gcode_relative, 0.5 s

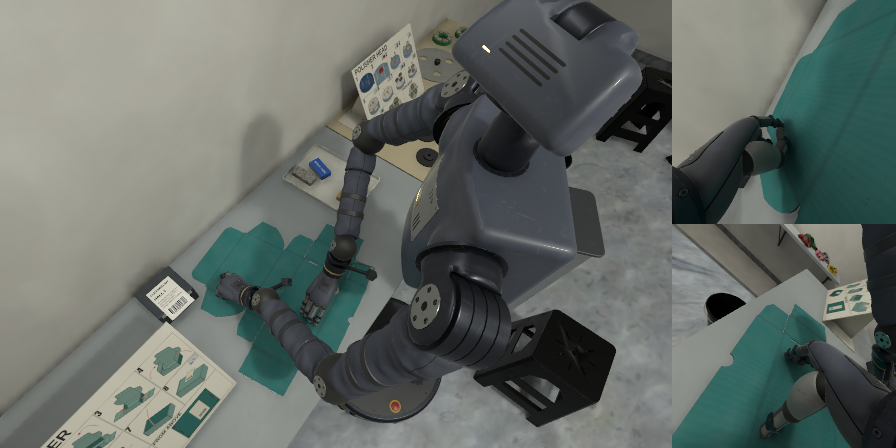R 272 49 15, 1 3 -100, 30 95 3, 96, tips 15 -13 123, 21 106 124, 4 105 125, -13 107 122, -28 104 102. L 561 84 0, 37 16 -92, -79 58 -21, 0, tips 33 -78 94, 27 -112 120, 6 -41 64, -10 -38 59, -22 -38 54. Base. Camera 219 408 1077, 7 -52 -85, -97 -23 6

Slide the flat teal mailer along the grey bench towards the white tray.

T1 G91 G1 X-11.5 Y1.5 Z-1.0 A0.2 B-0.1 C-3.5 S96.0
T1 M100 (middle) 0.1 2.1 0.4
T2 G91 G1 X-8.6 Y-12.4 Z0.0 A-0.2 B0.1 C-2.9 S0.0
T2 M100 (index) 1.8 2.1 1.1
